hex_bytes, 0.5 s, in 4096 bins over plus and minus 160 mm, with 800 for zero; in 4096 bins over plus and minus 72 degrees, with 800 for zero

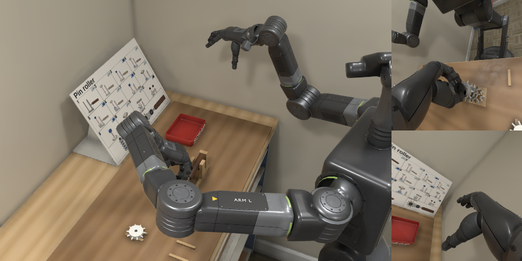R 97 769 1323, -30 92 24, -73 -38 57, 96, tips 15 -12 123, 21 106 124, 4 106 125, -13 107 122, -28 104 102. L -48 942 912, 0 100 -1, -97 -1 -23, 20, tips 15 -30 124, 23 -66 125, 6 -64 125, -10 -40 63, -21 -39 57. Base. Camera 1100, 1 64 77, 100 -1 0

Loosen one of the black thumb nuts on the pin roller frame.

80C7FC7F98008008000008008008008008008008008008008008008008008008008098097FF7FF7FD1E6F508097CF7EE7FF8377F68038267FB8018007C57FD7F97CC800800800
